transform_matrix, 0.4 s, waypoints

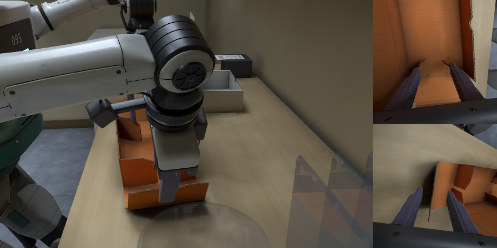R 481 -313 96, -9 45 -89, -17 87 46, 50. L 431 3 77, 3 -11 -99, -98 -22 -1, 61. Base. Camera 503 -768 401, 3 91 -41, 100 -3 0
right matrix: -0.981 -0.172 -0.094 0.481 -0.196 0.869 0.454 -0.313 0.004 0.464 -0.886 0.096; gripper: 0.050
left matrix: 0.214 -0.976 0.031 0.431 -0.970 -0.216 -0.109 0.003 0.113 -0.007 -0.994 0.077; gripper: 0.061
base: 0.000 0.000 0.000

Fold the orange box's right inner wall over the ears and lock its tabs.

right matrix: -0.983 -0.161 -0.089 0.477 -0.184 0.867 0.463 -0.295 0.003 0.472 -0.882 0.056; gripper: 0.025
left matrix: 0.205 -0.979 0.017 0.425 -0.975 -0.205 -0.090 0.006 0.091 0.002 -0.996 0.061; gripper: 0.062
